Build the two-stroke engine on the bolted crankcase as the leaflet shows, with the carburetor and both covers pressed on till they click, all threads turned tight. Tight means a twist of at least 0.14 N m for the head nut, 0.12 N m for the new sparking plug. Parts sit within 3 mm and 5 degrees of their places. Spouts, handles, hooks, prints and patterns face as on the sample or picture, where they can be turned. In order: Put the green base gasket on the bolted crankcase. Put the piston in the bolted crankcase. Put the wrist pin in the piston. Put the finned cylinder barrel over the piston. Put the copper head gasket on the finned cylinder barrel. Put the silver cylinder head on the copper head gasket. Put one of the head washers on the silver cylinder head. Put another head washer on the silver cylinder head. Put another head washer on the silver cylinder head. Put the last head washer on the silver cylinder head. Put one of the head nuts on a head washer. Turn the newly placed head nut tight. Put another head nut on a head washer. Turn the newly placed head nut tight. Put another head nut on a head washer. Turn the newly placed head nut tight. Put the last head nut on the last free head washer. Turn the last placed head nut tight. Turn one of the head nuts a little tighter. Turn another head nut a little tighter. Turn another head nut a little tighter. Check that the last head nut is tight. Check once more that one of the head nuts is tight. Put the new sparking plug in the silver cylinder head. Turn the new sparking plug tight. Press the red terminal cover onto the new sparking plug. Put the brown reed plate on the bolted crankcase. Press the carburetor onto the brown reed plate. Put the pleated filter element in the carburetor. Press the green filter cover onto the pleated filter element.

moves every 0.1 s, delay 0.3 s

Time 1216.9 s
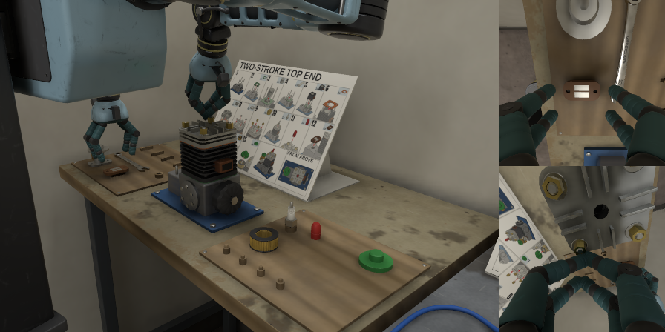C520 R477553488486595529408499460000t517502624i519506629m481503630r481494630e538500415 L415587517500600500576500565064t518540631i519460631m481460631r481540631e354490496

Rt501489504i500497497m500499496r500503496
Rt501480506i500512502m500515501r500487501
Rt501480506i500513502m500515501r500487501
R503501496500499500500t501481505i500514503m500512502
Rt501487504i500507502
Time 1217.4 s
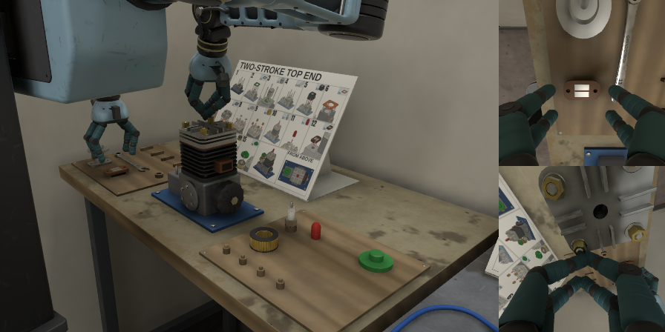C520 R477553488486595529408499460000t517500625i519507629m481504630r481494630e538500416 L415587517500600500576500565064t518540631i519460631m481460631r481540631e354490495

Rt501497501i500502500
Rt500502500
Rt500504499i500499500r500501500
Rm500499500
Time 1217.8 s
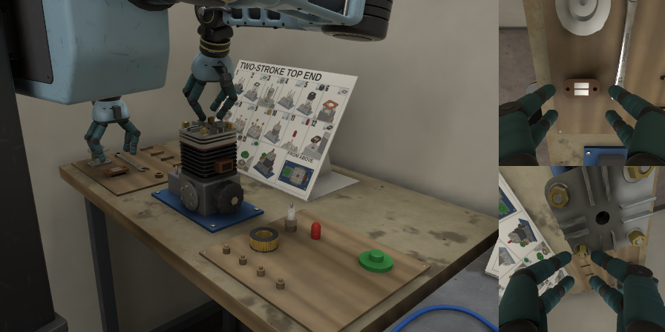C520 R478553487486595528408499460025t518478631i519519631m481518631r481482631e538500415 L415586517500600500576500565064t518540631i519460631m481460631r481540631e354490496

Rt500502500
Rt500502500i500499500
hold
hold
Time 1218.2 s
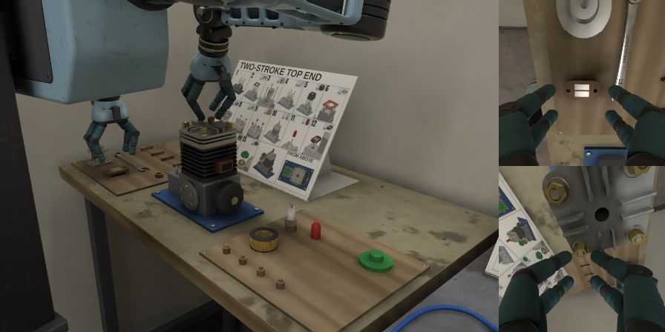C520 R477553487486595528408499460022t518481631i519518631m481518631r481482631e538499415 L415587517500600500576500565064t518540631i519460631m481460631r481540631e354490495

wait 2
R502497496500500499500
R504494494500499499500
R504488494500494499500
R503483494500488499500
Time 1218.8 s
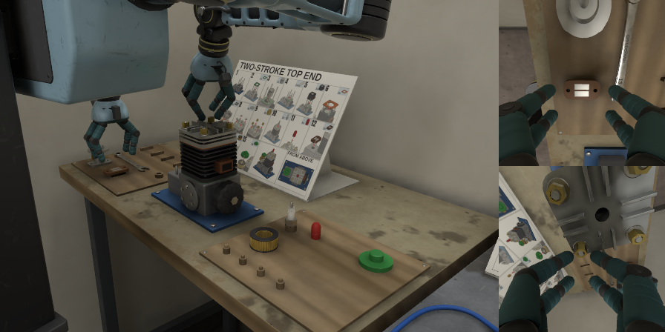C520 R477553487486595528409499460019t518482631i519518631m481518631r481482631e538499415 L415587517500600500576500565064t518540631i519460631m481460631r481540631e354490495

R502483491500477500500
R501485487500467500500
R501491484500458500500
R501495482500454500500
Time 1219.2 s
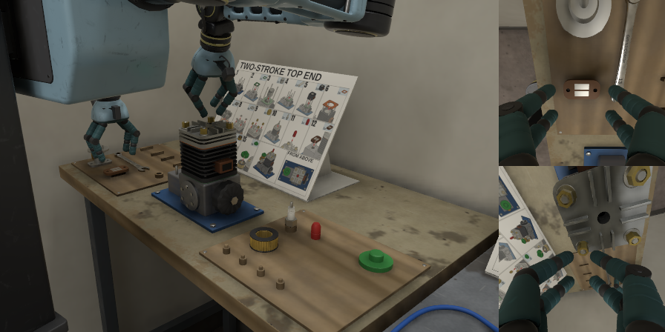C520 R478550486486595528411500454019t518482631i519518631m481518631r481482631e539498415 L415586517500600500576500565064t518540631i519460631m481460631r481540631e354490495

R501499481500452500500
R501501481500452500500
R500502482500452500500
R500503482500451500500
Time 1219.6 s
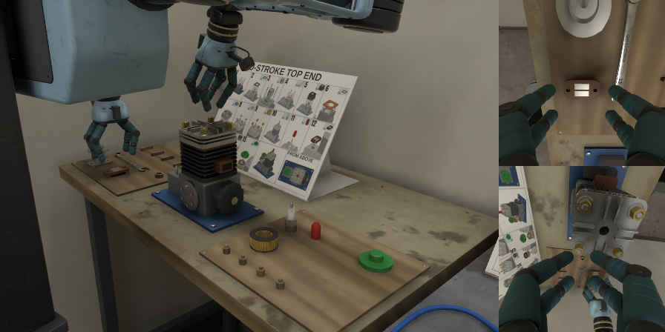C520 R479546481476595519439500421019t518483631i519518631m481518631r481482631e541497412 L415586517500600500576500565064t518540631i519460631m481460631r481540631e354490495

R499503482501451500500
R500503483501451500500
R499503483501451500500
R499503482500451500500
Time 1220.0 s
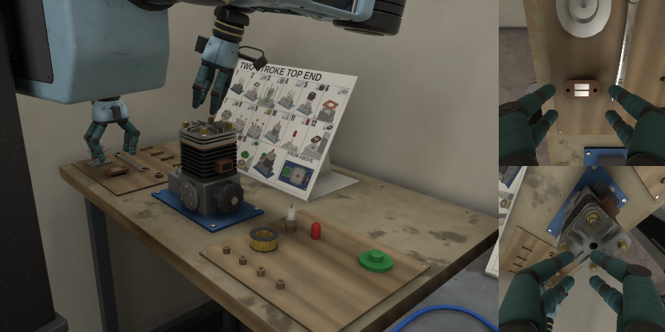C520 R479547475470595502492500400019t518483631i519518631m481518631r481482631e541497412 L415586517500600500576500565064t518540631i519460631m481460631r481540631e354490495

R499502481500451500500
R499502480500451500500
R499502480500452500500
R499502479500453500500
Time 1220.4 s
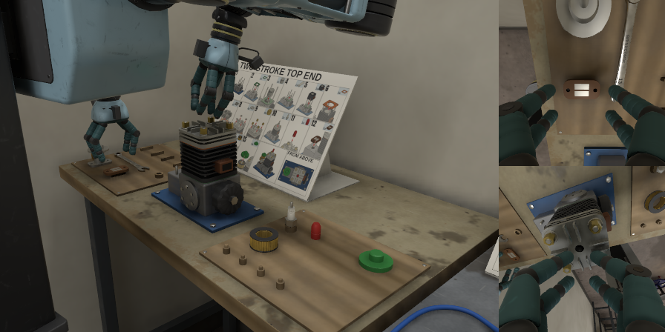C520 R479548469473595486548501412019t518483631i519518631m481518631r481482631e539498415 L415586517500600500576500565064t518540631i519460631m481460631r481540631e354490495

R499501478500456500500
R499500477501460500500
R500499480500469500500
R500500484500479500500
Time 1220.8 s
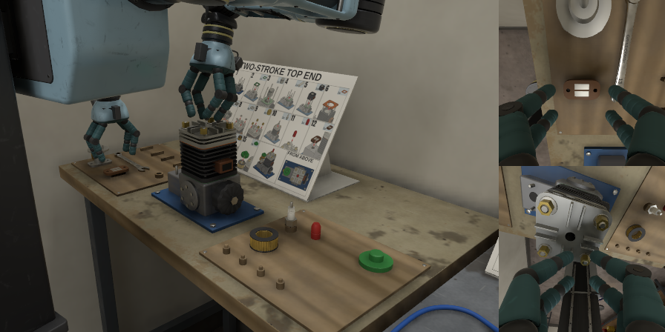C520 R479549462485595473588500453019t518483631i519518631m481518631r481482631e536497418 L415587517500600500576500565064t518540631i519460631m481460631r481540631e354490495

R500500490500488500500
hold
hold
hold
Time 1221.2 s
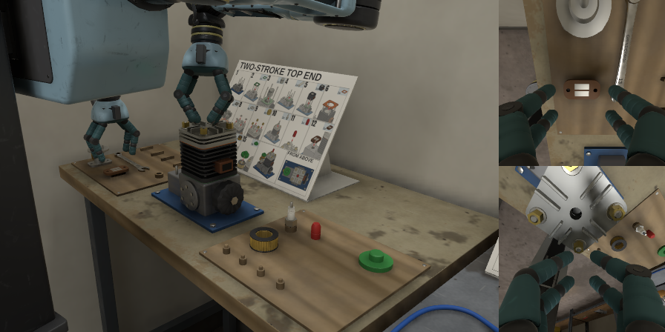C520 R479549456497595470600500491019t518483631i519518631m481518631r481482631e535496419 L415586517500600500576500565064t518540631i519460631m481460631r481540631e354490495

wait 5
R499501500
R498503500499499500500
R498507500499498500500
R499509500
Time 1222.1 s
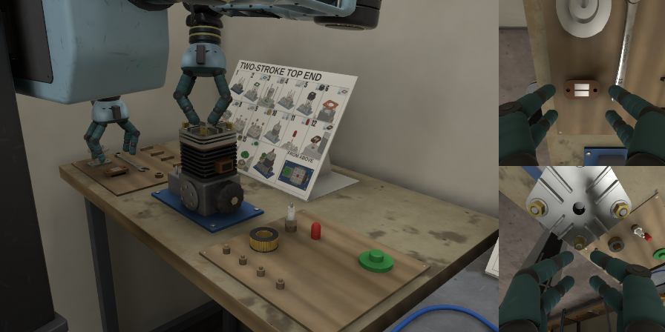C520 R479549455498595470600501495019t518483631i519518631m481518631r481482631e535496419 L415586517500600500576500565064t518540631i519460631m481460631r481540631e354490495

R499509500
R500508499
hold
hold
